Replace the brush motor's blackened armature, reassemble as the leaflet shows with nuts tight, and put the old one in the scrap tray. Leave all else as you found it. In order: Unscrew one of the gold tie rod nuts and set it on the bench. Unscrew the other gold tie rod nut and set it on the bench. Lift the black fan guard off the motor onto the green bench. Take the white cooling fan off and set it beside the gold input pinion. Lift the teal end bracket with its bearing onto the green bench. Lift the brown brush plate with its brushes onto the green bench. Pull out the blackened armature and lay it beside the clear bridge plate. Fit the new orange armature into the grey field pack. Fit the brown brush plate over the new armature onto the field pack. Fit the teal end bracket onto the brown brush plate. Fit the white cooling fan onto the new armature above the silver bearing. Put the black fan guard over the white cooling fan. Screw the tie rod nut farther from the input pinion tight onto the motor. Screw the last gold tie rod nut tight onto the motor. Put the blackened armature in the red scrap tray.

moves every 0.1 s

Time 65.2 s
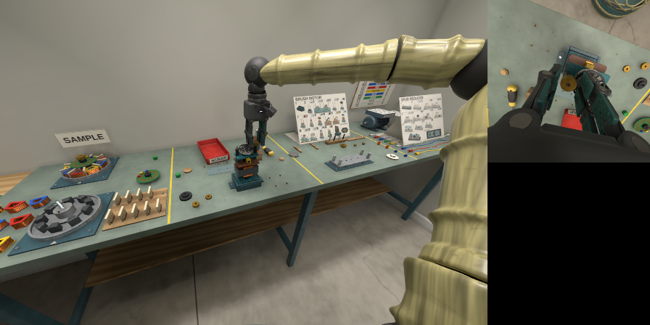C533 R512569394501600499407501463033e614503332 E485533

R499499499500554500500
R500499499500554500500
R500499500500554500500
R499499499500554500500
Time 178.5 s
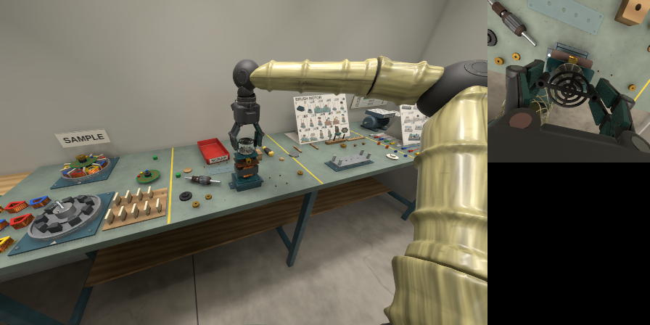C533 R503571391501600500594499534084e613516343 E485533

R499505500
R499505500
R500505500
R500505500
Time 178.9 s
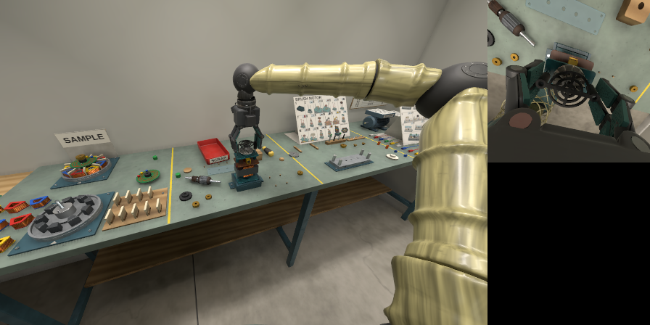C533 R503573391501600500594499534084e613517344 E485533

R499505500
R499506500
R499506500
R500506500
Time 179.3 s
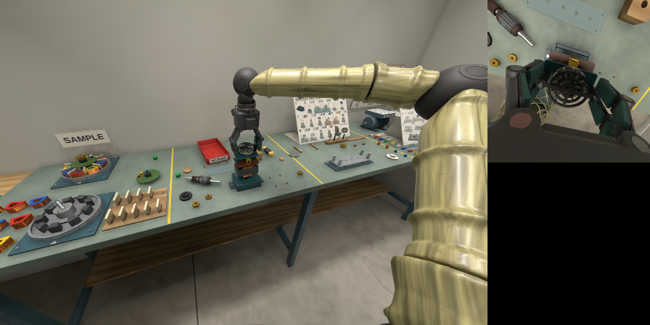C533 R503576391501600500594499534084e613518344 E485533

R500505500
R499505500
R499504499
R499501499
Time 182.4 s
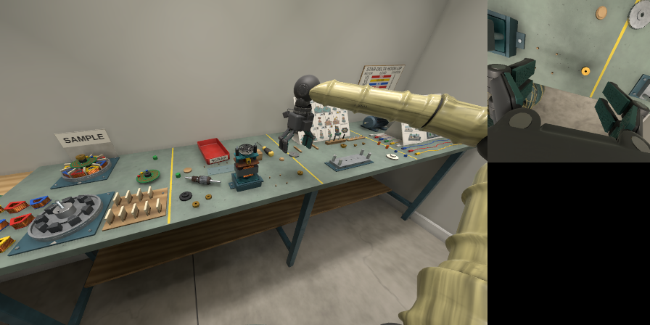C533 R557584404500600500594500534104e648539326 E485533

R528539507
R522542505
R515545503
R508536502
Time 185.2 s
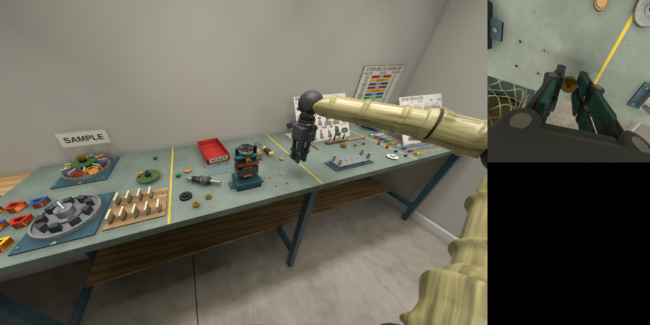C533 R560591405501600500591499541022e650542325 E485533

R465460492500494500500
R462462491500494500500
R460465491499494500500
R457468491499494501500
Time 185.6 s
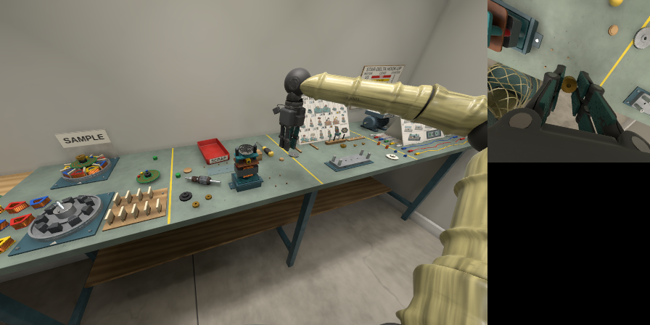C533 R544575401501600500587499550022e640531331 E485533

R456471491500494501500
R454474490500493500500
R453477490500494500500
R456485490500495500500
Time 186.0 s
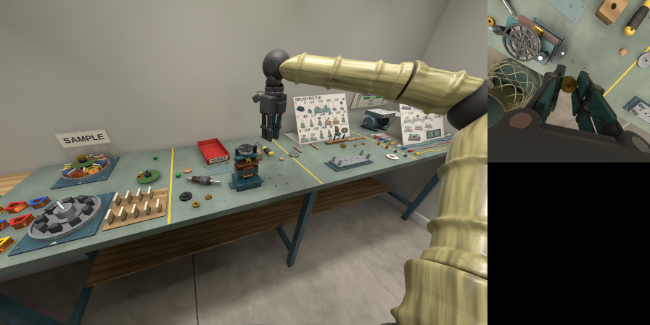C533 R524563397501600500582499558022e626520337 E485533

R462493491500495501500
R476503495500496501500
R488510498
R496508499
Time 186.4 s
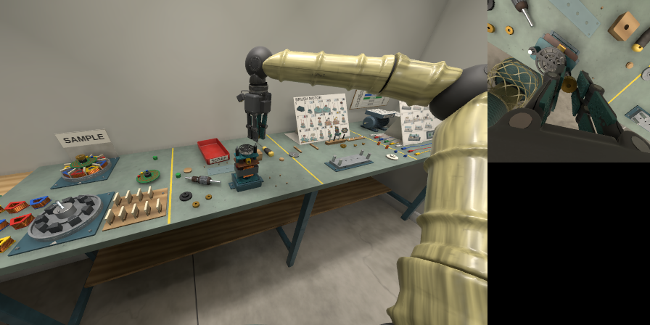C533 R512563394501600500578499562022e619517340 E485533

hold
hold
hold
R500502500
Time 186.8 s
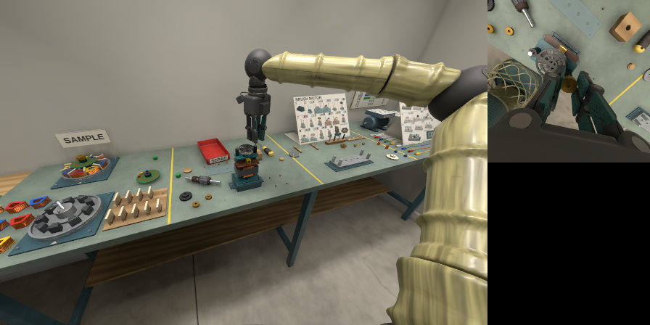C533 R512564394501600500578500562022e619518340 E485533

R500503500
R500503499
R500502499
R500503500
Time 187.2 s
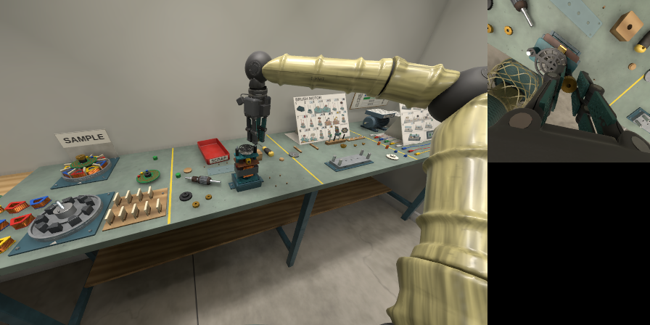C533 R512566394501600500578500562022e619518341 E485533

R500505500
R499505500
R499504500
R499504500
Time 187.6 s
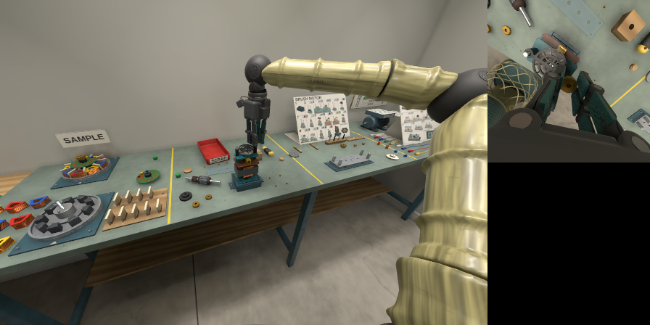C533 R512568394501600500578500562022e619519341 E485533

R500504500
R500503499
hold
hold
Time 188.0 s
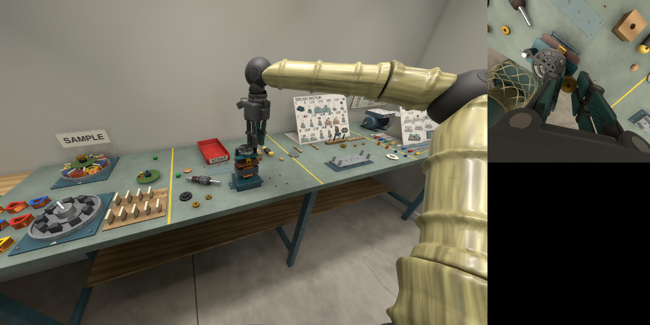C533 R512569394501600500578500562022e619519341 E485533

R500500500500522499500
R500500500500544499500
R499500500500551500500
R499500500500551500500
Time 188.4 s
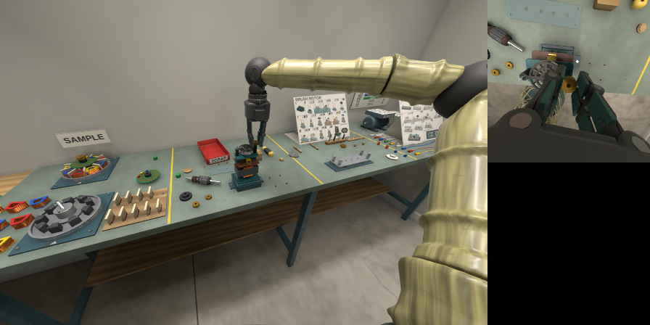C533 R512569394501600500600499505022e618515339 E485533

R499500500500551499500
R499500500500552499500
R499500500500553500500
R499500500500554499500
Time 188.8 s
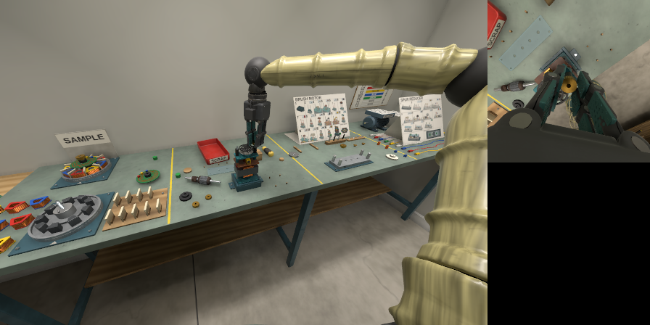C533 R512569394501600500579499439022e616508335 E485533

R499500500500554499500
R499500500501554500500
R499500500501554500500
R499500500500554499500
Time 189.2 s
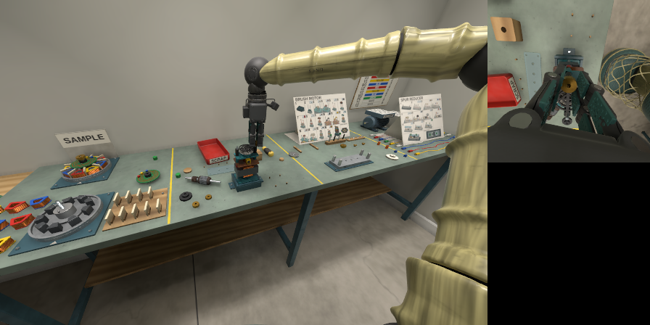C533 R512569394501600499509499400022e612499330 E485533

R499500499501555499500
R499500499501555500500
R499500500501554500500e481474483
R498500499501554499500
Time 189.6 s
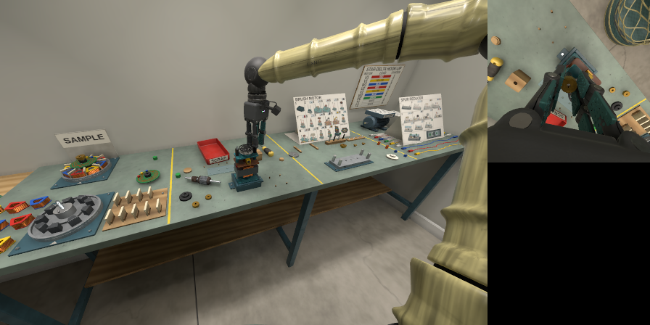C533 R512569394501600499425500434022e606489324 E485533

R498501499501554499500
R499501500501554500500
R499501499501554500500e471473480
R498501499500555499500
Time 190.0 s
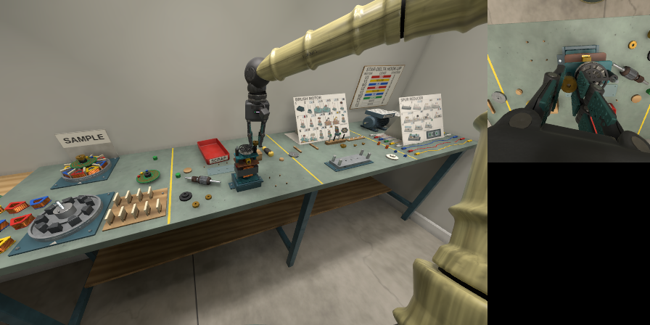C533 R512569394501600499401501512022e596478315 E485533

R498501499500555499500
R498501499501554500500
R498501499501554499500e458477478
R498501499500554499500
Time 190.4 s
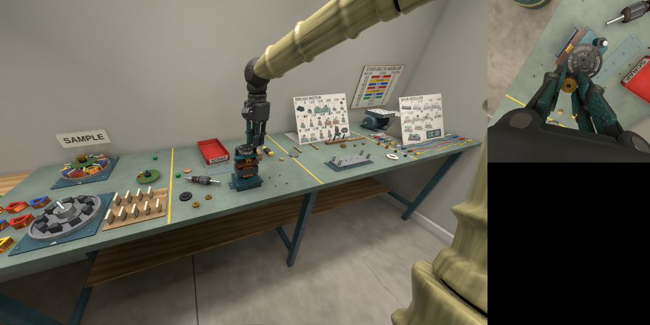C533 R513569394501600499443501582022e580467306 E485533

R498501499500552500500e454481479
R498501499500550500500e456484481
R498501499500549499500e473492489
R498501499500549499500e491498497
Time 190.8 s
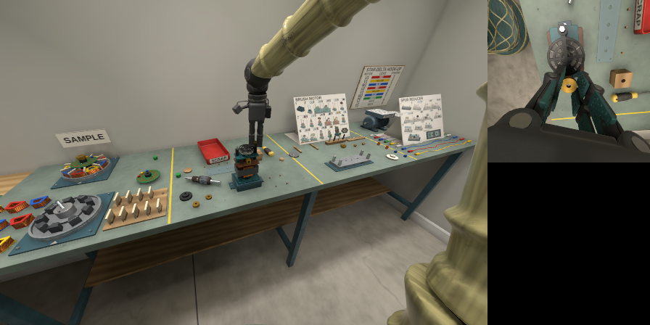C533 R513569394501600499516500599022e564461299 E485533

R499502499500541500500e498500500
R498501499500522500500
hold
hold
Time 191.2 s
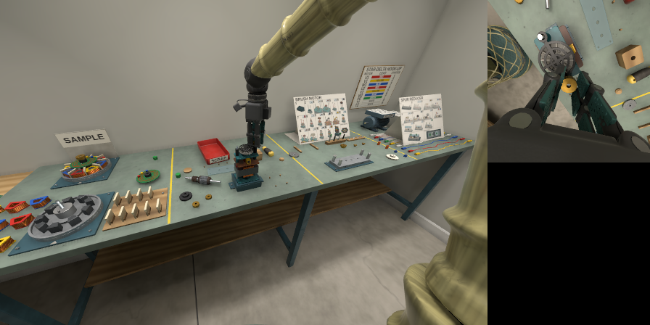C533 R513569394501600499545500590022e563461298 E485533

R500500500500500500500
hold
hold
hold
R499500500500495500512
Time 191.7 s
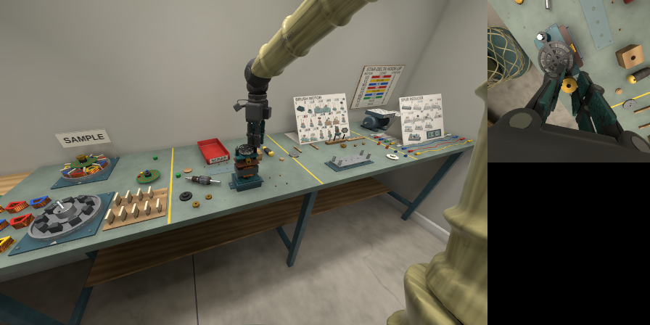C533 R513569394501600499545500589022e563461298 E485533

R499500499500476500500
R499501499500456500500
R500501500500447500500
R500501500500446500500
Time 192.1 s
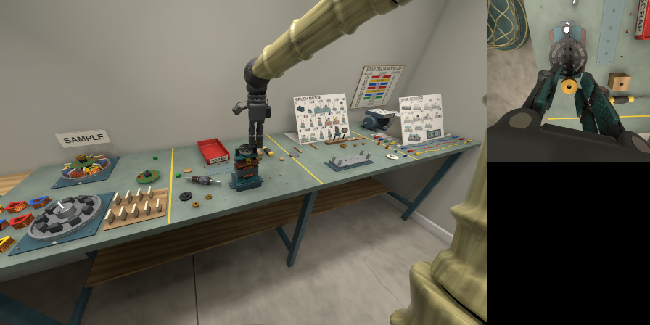C533 R512570394501600499489501599034e577466304 E485533

R500500500500446500500
R500500500499446500500
R500500501499446500500
R500500500499446500500
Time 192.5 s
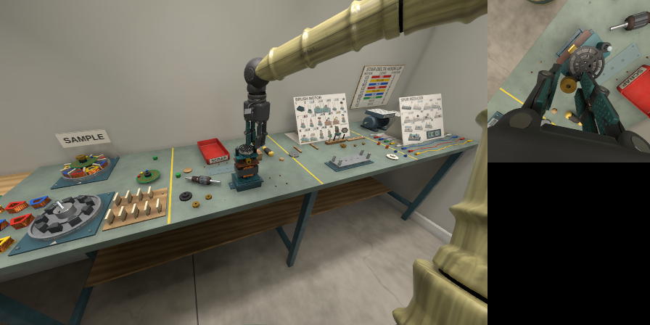C533 R512570394501600499419501559034e594477314 E485533

R500499499500446500500e526524518
R500500499500446500500
R499501500499446500500
R500500501499446500500
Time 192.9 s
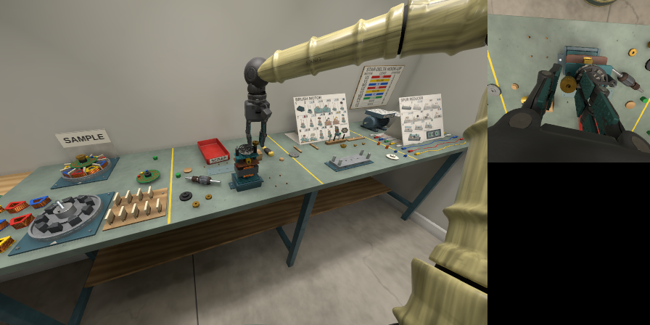C533 R512569394502600500402501479034e605488323 E485533

R500500500499447500500
R499500499499447500500
R499500500500446500500
R500500500500446500500
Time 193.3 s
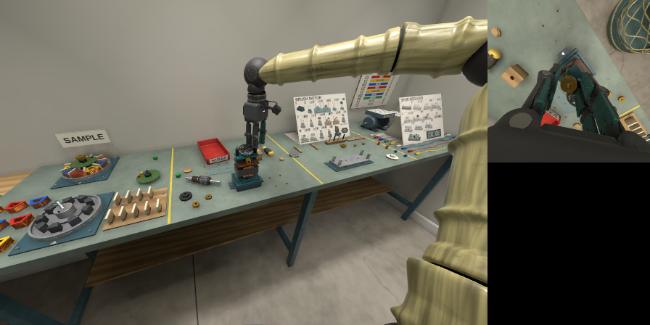C533 R512569394502600499440501420034e612498330 E485533

R500500499499446500500
R499500500499446500500
R499500500499447500500
R500500500500447500500
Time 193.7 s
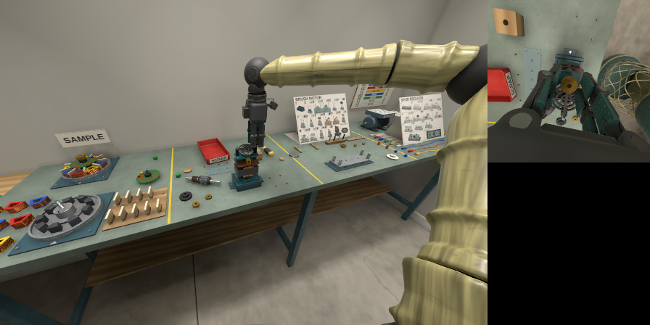C533 R512569394502600500528499404034e616508335 E485533

R500500500500448500500
R499500500499449500500
R499500499499449500500
R499500499500448500500
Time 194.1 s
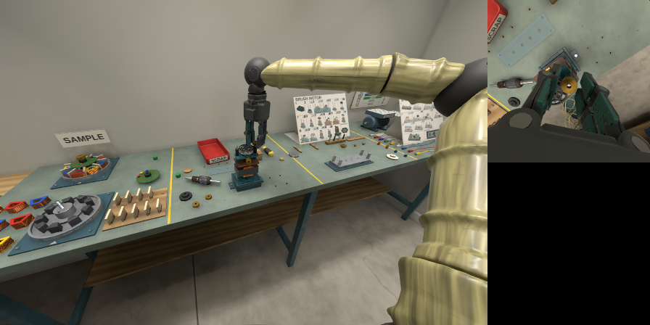C533 R512569394501600500588499453034e618515339 E485533

R500500500500448500500
R500500500500448500500
R499500500499448500500
R499500500499448500500
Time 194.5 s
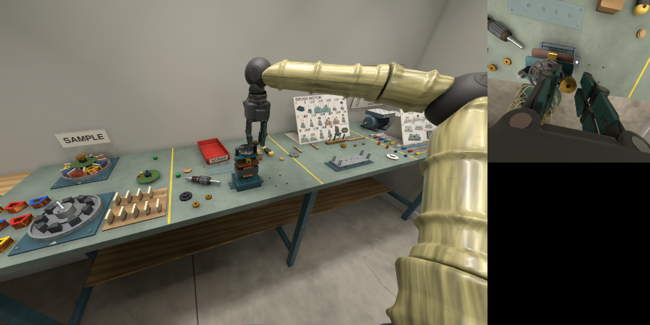C533 R512569394501600500595499531034e620522342 E485533

R500500500500460500500
R500500500500482500500
hold
hold
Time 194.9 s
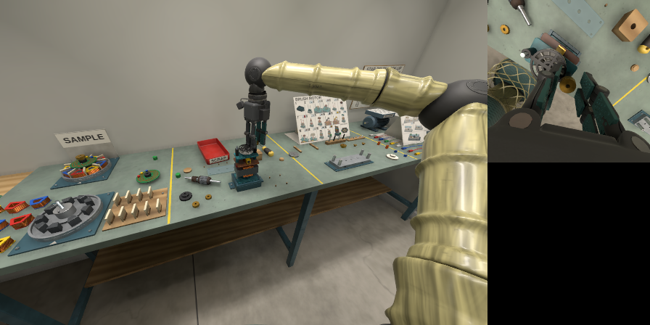C533 R512569395501600499578500563034e620524344 E485533

hold
R500500499501522500466
R500500499501544500500
R499499499500551500500
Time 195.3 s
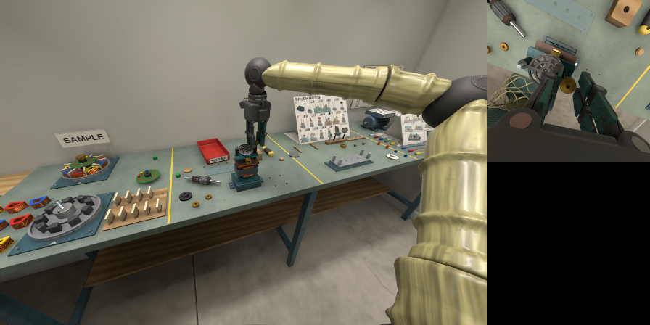C533 R512570394501600500590499543028e620522342 E485533

R500499500500552500500
R499499500500552500500
R499499500500551499500
R499499500500552500500
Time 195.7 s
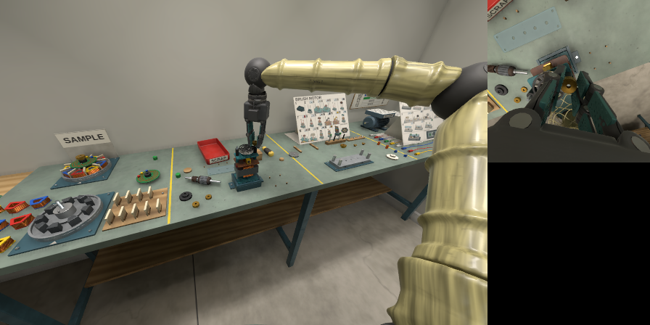C533 R512570394501600500590499457022e618515339 E485533

R500499500501552500500
R500499500501552499500
R499499500500551500500
R499499500500552500500
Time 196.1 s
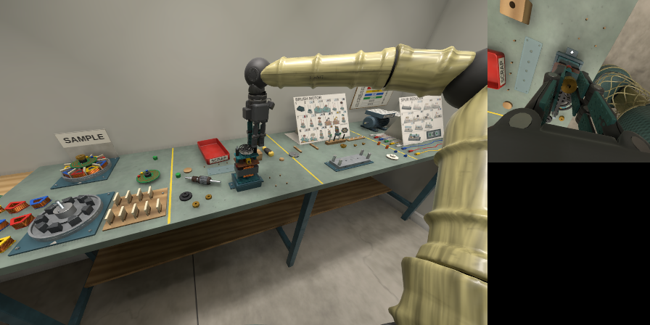C533 R512570394501600500532499405022e616508335 E485533

R499499500500553500500
R499499500501554499500
R499499500501555499500
R499499500501555500500
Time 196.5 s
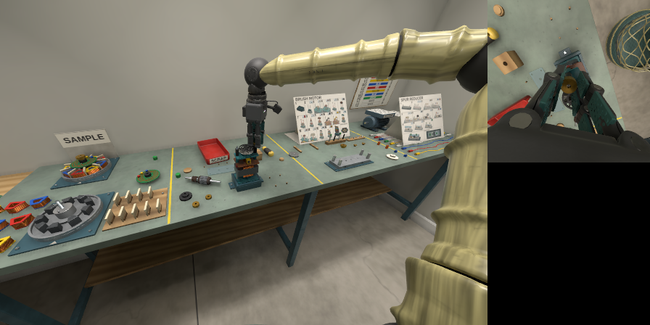C533 R512570394501600499462500408022e612499330 E485533

R499499500501554500500
R499499500501554499500
R499499500501554499500
R499499500501554499500e479473481
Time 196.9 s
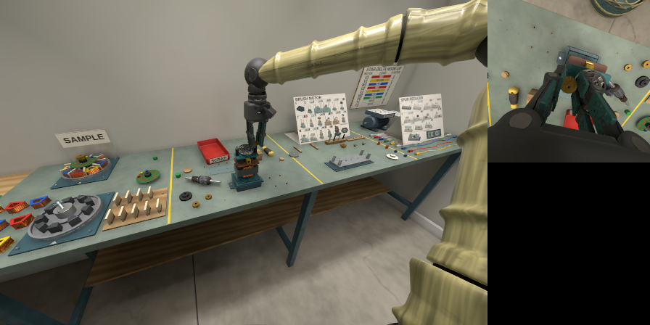C533 R512570394501600499403501477022e606489324 E485533

R499500500501554499500
R499500500501555499500
R499500500500554499500
R499500500500554499500e468472479
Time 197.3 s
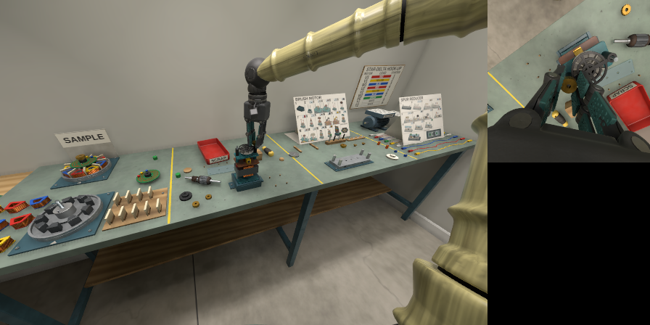C533 R512570394500600499417501556022e596478316 E485533

R499500499501554499500
R499500499501554499500
R499500500500554499500
R499500499500554499500
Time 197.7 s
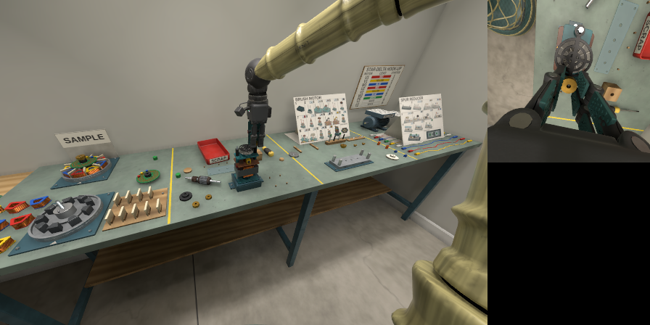C533 R513570394500600499486501599022e580467306 E485533

R499500499500554499500e451480477
R499500499500542499500
R499500499500519499500
R499500500500504499500
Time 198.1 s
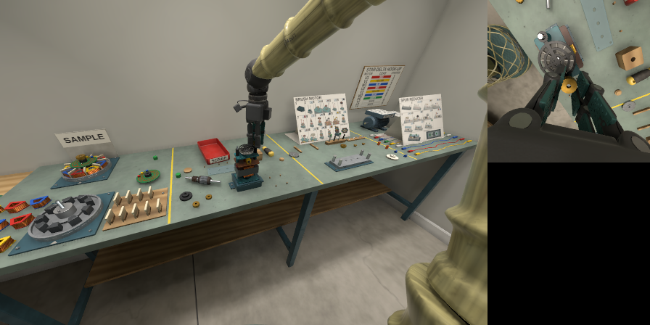C533 R513570394500600500543500590022e566462299 E485533

hold
hold
R499500499500477500512
R499500499500453500500
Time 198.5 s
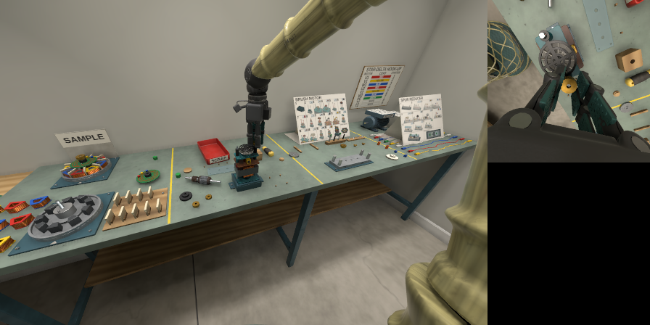C533 R513570394501600500532500595026e569463301 E485533

R500500500500445500500
R500500500500445500500
R499499500499446500500
R500500500499446500500
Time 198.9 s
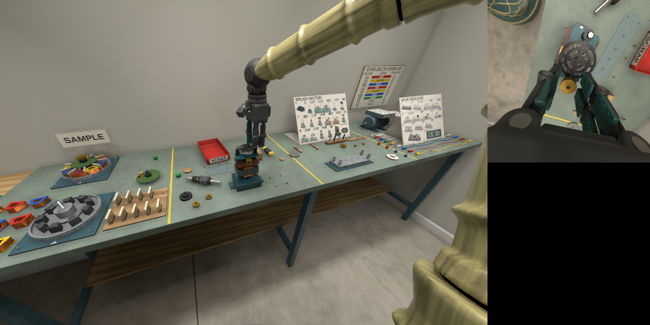C533 R512570394501600499450501587034e588472310 E485533

R500500500500446500500
R500500500500446500500
R500500500499446500500
R500500500499446500500e522524518
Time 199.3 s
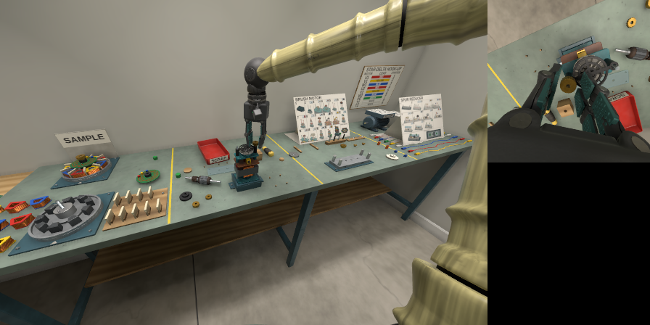C533 R512570394501600499402502521034e601484320 E485533

R500500500500446500500
R499500499500446500500
R500500500499446500500
R500501501499446500500
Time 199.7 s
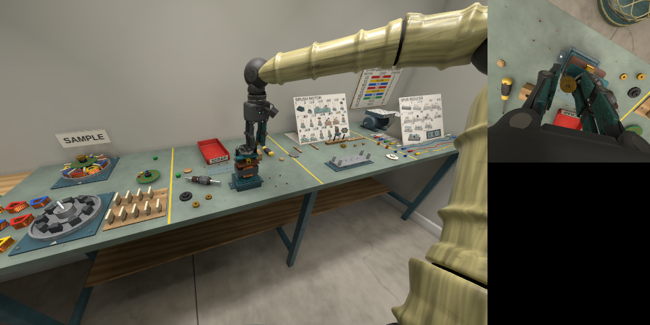C533 R512570394502600499419501442034e609494327 E485533

R500500500500446500500
R499500499500446500500
R499500499499446500500
R499500500499446500500
